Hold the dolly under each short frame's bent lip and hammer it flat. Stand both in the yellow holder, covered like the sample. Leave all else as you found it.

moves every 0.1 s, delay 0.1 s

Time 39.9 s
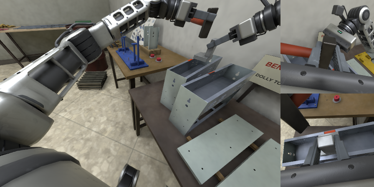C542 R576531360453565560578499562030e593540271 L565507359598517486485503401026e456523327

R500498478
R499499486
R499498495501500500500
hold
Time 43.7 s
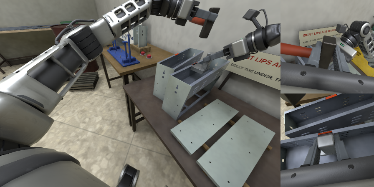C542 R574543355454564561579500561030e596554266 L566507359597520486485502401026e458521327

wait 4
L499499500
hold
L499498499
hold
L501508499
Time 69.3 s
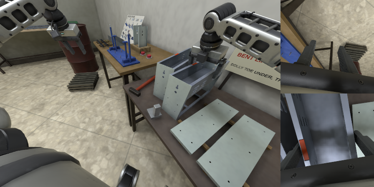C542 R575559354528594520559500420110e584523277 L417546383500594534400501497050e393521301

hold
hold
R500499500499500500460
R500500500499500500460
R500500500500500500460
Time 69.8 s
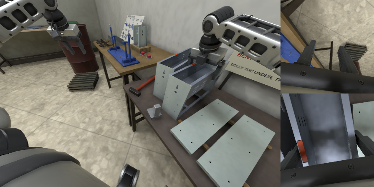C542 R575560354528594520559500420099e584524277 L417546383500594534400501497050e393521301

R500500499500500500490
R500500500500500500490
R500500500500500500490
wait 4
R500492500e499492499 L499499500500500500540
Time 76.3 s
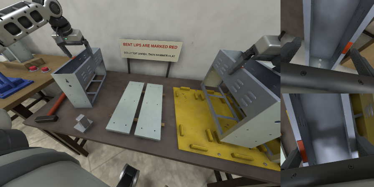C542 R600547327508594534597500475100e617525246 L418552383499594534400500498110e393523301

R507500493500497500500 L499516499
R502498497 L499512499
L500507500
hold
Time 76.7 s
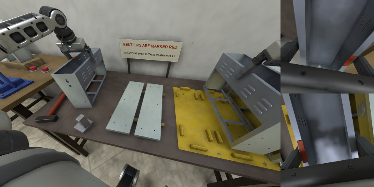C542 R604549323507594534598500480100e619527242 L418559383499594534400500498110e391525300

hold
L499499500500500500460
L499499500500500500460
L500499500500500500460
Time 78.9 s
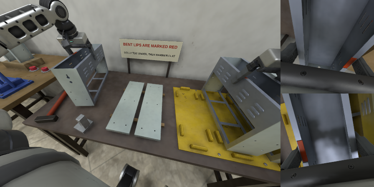C542 R604554323507594534598500479100e620529241 L425552380499594534400500497100e393523301

R501514501499500501510 L520497492
R501513502 L512499496
R501510501
hold
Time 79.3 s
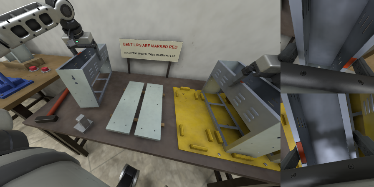C542 R604558323507594534598500479110e620531239 L432552377499594534400500497100e393523301

hold
hold
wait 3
R500493500 L509492495
R500484500 L519488490e504492503
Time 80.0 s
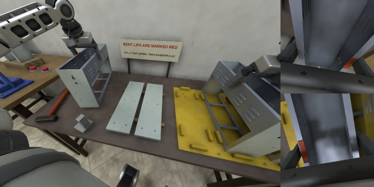C542 R604558323507594534598500479110e621531240 L432552377499594534400500497100e394523302

R500476499 L530483484501502500500e505489503
R498472499 L537482480501503500500
R490473498e496484505 L543483478500506500500
R481476496 L547486477500508500500
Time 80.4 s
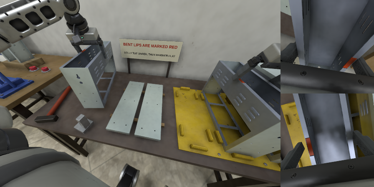C542 R604549323507594534598500479110e619527242 L443547371499594535400500499100e396519303

R469482494 L549489477500510500500
R460488493 L549492476500511500500
R453493492 L547494477500509500500e518486511
R450495491 L543495479501506500500e518486510
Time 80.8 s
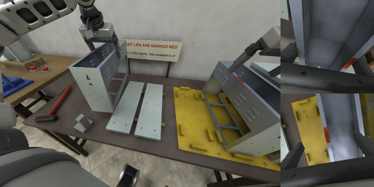C542 R591541321507594534598500479110e617522245 L465543361504594534401500513100e403514309

R449495491e488487515 L534496483501504500500e517489509
R449496491e486482515 L524497488500503500500e514493507
R449498493e483485518 L512497494e508496504
R450502497e479490523 L504497498e502498501
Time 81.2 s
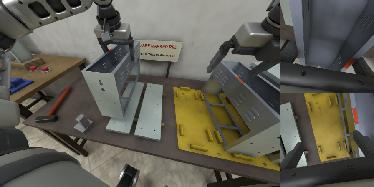C542 R569539318507594534598500479110e612516252 L480542354506594534402500520100e410510313

R451507501 Le500500500
R452512504
R455518508
R458523512
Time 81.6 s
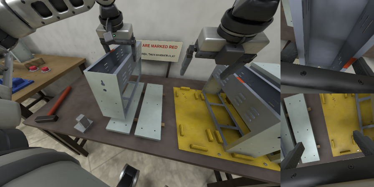C542 R547542318507594534598500479110e601513263 L481542354507594534402500520100e411510313

R465530514
R471535515
R476540516
R480543517e483518513
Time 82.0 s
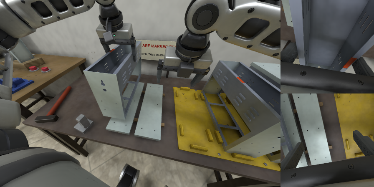C542 R531555324507594534598500479110e590518273 L481542354507594534402500520100e411510313

R482544518
R482544518
R483542517e481527510
R485538516
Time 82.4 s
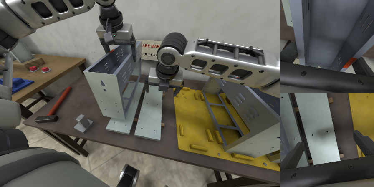C542 R522574331507594533598500479110e582528278 L481542354507594534402500520100e411510313

R488530512
R491521509
R495511505
hold
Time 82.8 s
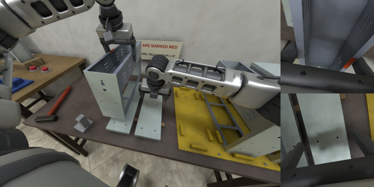C542 R517588337507594534598500479110e574536281 L481542354507594534402500520100e411510313

hold
hold
hold
hold
R500508499499500495500 L497497492
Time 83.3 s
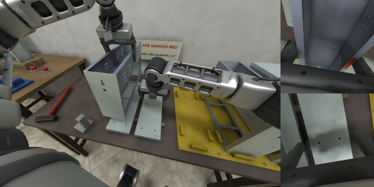C542 R516589338507594534598500479110e574536281 L481542354507594534402500520100e411510313

R499515499498500491500 L494497485
R498516499498499493500 L492497481
R500513499499499496500 L492497481
R502508498 L492497481
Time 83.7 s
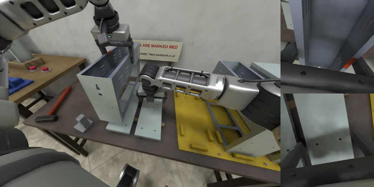C542 R516594337515594532598491480110e570537282 L478542348507594534402500520100e408510312

R503504499 L493497483e491499493
R504503499501501502500 L496497490e494498495
R502504499501501505500 Le498499498
R501507500501500505500
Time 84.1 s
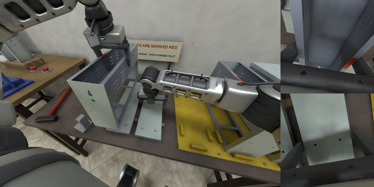C542 R517597337514594532598492480110e570539282 L476542342507594534402500520100e405511309

R500509500501499504500
R500511499501500504500
R500510500501500503500
R500506500500500502500
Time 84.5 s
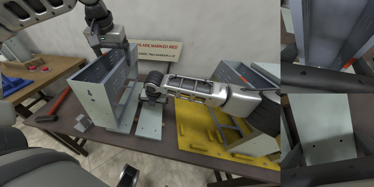C542 R517601337508594534598499480110e574542281 L476542342507594534402500520100e405511309

hold
hold
R500500500500500500460
R500500500500500500460
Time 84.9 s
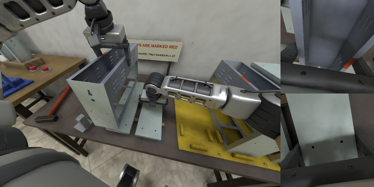C542 R517602337507594533598500480110e574543280 L476542342507594534402500520100e405511309

R500500500500500500460
R500500499500500500490
R500500499500500500490
R500500500500500500490
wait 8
R502493500 L501498500
R504485500
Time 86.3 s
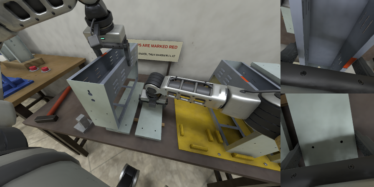C542 R517602337507594533598500480108e574543280 L476542342507594534402500520100e405511309

R510475500e509484499
R517469500
R527466500
R534465500 L502497498
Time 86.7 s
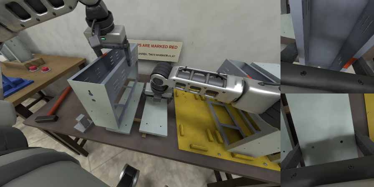C542 R523591337507594533598500480108e578538280 L476542342507594534402500520100e405511309

R538464500 L511497497
R538464500 L522497496
R539464501 L535498495
R539465501e521480485 L544499494
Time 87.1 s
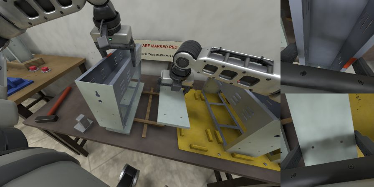C542 R539575337507594533598500480108e590531274 L483542341506594534402500519100e408509311

R539465500 L551499493e544483516
R539464500 L553499492e548483514
R539464500 L554500492e550486511
R539465501 L554501493e551490508
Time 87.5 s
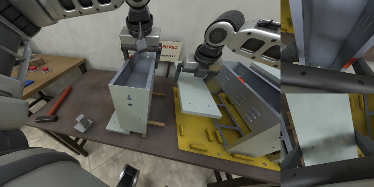C542 R557560338507594533598500480108e599523267 L505544339506594534402500519100e427503318

R539465501 L554501494e552492504
R539466500 L554500493e552494501
R541472499 L554501493e553498498
R544478499 L554501493e552499494
